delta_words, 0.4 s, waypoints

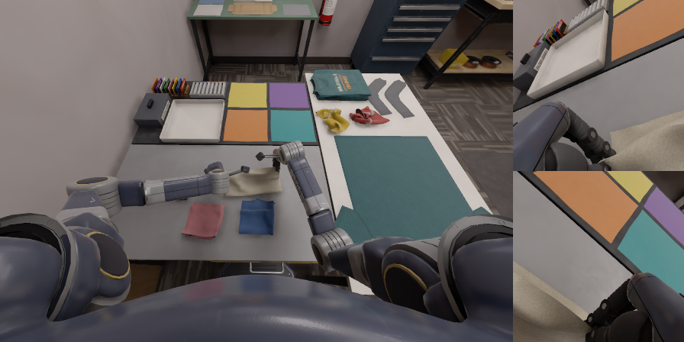R 94 690 412, 1 99 -17, -7 17 98, 0, tips 15 42 126, 26 49 125, 5 49 126, -10 43 56, -22 41 51. L -156 707 370, -2 100 5, 41 6 -91, 0, tips 16 -38 125, 26 -49 125, 8 -49 126, -10 -43 56, -22 -42 51. Base. Head 0 60. Camera 1531, 0 87 50, 100 0 0

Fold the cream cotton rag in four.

R down 4 away 10 tipnear 1 tipright 1 open 1t503528489i494488495m500487493r500500500l501499501 L left 2 away 8 tipaway 1 tipleft 1t501475490i494511495m497512493r500500500l501501501 B500500500 E501500
